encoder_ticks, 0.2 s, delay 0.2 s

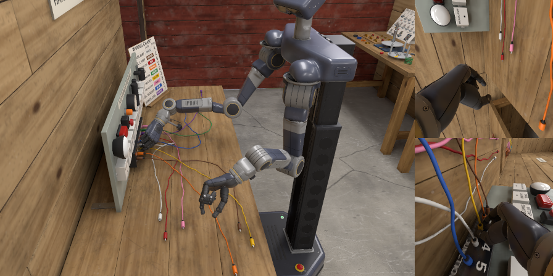R joints -13 43 22 46 38 -58 -132, 700 -53 877, 74 6 -67, -9 100 0, 2, tips 17 34 124, 16 57 126, 7 45 63, -11 43 56, -22 42 51. L joints 63 5 -16 114 26 -65 -88, 420 488 971, 32 69 -64, -91 42 0, 13, tips 15 -27 124, 15 -67 125, 7 -44 74, -10 -40 66, -21 -39 60. Torso joints 635. Base. Camera 474 1275 1733, -5 -85 -52, -100 6 0
1901,2540,2298,2569,2481,1394,542,2,17,34,124,16,57,126,7,45,63,-11,43,56,-22,42,51,2763,2103,1867,3346,2344,1314,1044,13,15,-27,124,15,-67,125,7,-44,74,-10,-40,66,-21,-39,60,635,0,0,2048

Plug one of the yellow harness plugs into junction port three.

1898,2536,2299,2576,2481,1397,543,0,16,42,122,17,49,123,7,45,63,-10,43,57,-22,42,51,2763,2103,1867,3346,2344,1314,1044,14,15,-26,125,15,-67,125,6,-44,73,-10,-40,65,-22,-39,60,635,0,0,2048
